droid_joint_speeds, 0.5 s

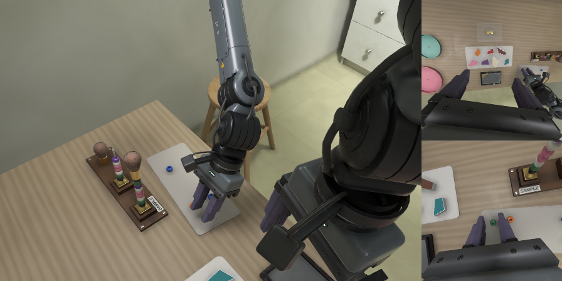R joints -3 27 -52 78 17 -47 -116, 345 -231 44, 41 -15 -90, -35 -94 0, 30. L joints 82 13 -99 75 -68 -2 -60, 536 14 375, 4 -17 -98, -53 -84 12, 94. Torso joints 727. Base. Camera 753 34 759, -60 -36 -71, -52 86 0

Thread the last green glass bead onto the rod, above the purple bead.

[0.03, -0.06, -0.02, -0.15, 0.00, 0.09, 0.02, 0.68, 0.00, 0.00, 0.00, 0.00, 0.00, 0.00, 0.00, 0.00, 0.000, 0.000, 0.000, 0.000]
